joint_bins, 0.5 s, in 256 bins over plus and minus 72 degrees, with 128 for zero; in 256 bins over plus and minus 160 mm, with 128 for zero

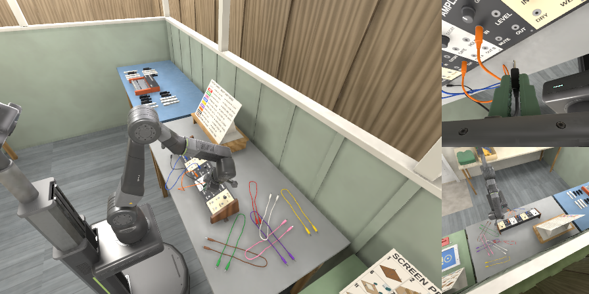R joints 9 29 90 24 80 -163, 438 -29 162, -23 44 -87, -58 -78 -24, 9. Torso joints 461. Base. Camera 164 -660 1012, 37 66 -65, 88 -47 2

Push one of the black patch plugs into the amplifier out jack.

128 138 127 129 119 124 1 128 128 128 128
